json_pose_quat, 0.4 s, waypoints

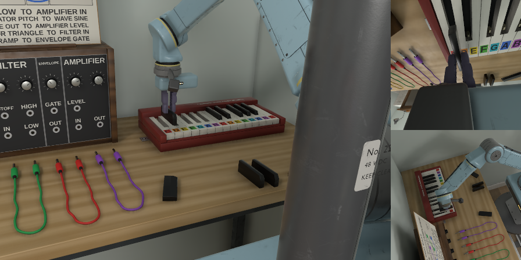R 657 20 99, 0 0 -100, 1 -100 0, 9. Camera -220 361 415, 84 -41 -37, -42 -91 4
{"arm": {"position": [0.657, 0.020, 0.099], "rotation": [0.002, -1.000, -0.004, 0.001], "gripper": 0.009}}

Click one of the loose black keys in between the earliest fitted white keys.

{"arm": {"position": [0.698, 0.025, 0.092], "rotation": [0.002, -1.000, -0.004, -0.002], "gripper": 0.000}}
